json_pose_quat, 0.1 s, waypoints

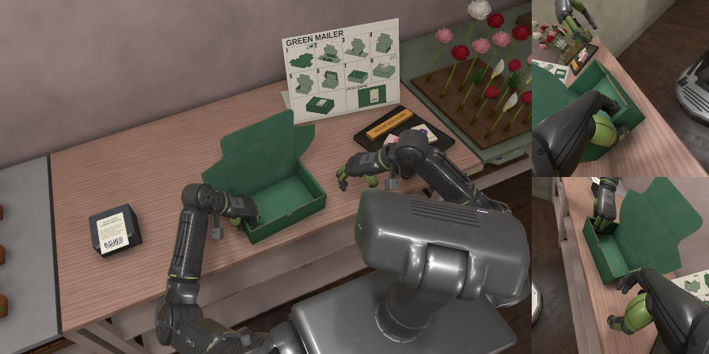R 412 -191 953, -2 -3 -100, 70 71 -4, 50, tips 15 14 124, 24 79 125, 6 79 125, -10 40 66, -22 39 59. L 466 125 863, 2 3 -100, 2 100 3, 5, tips 17 -37 124, 23 -58 124, 6 -55 123, -10 -44 55, -22 -42 51. Base. Camera -68 207 1806, 58 -17 -80, -35 -93 -6
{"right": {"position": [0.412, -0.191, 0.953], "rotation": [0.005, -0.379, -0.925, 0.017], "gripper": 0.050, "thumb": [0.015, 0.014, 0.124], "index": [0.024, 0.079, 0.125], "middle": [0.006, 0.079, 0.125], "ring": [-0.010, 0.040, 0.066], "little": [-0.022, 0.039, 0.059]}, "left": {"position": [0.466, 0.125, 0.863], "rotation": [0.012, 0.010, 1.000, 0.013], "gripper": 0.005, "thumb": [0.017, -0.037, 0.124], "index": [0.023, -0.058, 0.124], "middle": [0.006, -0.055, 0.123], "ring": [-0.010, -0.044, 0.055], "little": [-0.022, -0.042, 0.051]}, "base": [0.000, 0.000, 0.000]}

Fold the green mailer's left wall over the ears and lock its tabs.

{"right": {"position": [0.413, -0.205, 0.954], "rotation": [0.006, -0.407, -0.913, 0.017], "gripper": 0.049, "thumb": [0.015, 0.015, 0.124], "index": [0.024, 0.080, 0.125], "middle": [0.006, 0.079, 0.126], "ring": [-0.010, 0.041, 0.066], "little": [-0.021, 0.039, 0.059]}, "left": {"rotation": [0.009, 0.009, 1.000, 0.013], "gripper": 0.001, "thumb": [0.016, -0.053, 0.118], "index": [0.022, -0.050, 0.122], "middle": [0.006, -0.050, 0.120], "ring": [-0.010, -0.044, 0.057], "little": [-0.021, -0.040, 0.052]}, "base": [0.000, -0.001, 0.000]}
